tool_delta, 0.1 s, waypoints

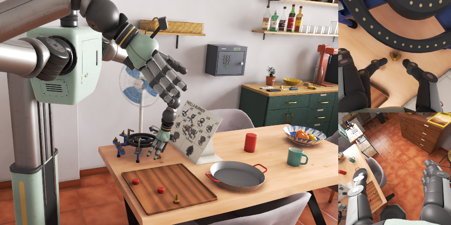R 32 148 760, 80 60 1, -13 19 -97, 126, tips 0 -75 145, 23 74 147, 0 74 147, -23 74 147. L -8 746 1650, -17 98 10, 45 -1 89, 34, tips 0 28 145, 23 -99 132, 0 -24 146, -23 -103 129. Base. Camera 789, 2 29 96, 100 -6 0

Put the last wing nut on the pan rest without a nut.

R500500500500500500500 L502500502500503502486t500492500i500497497m500508500r500500500 B500500500
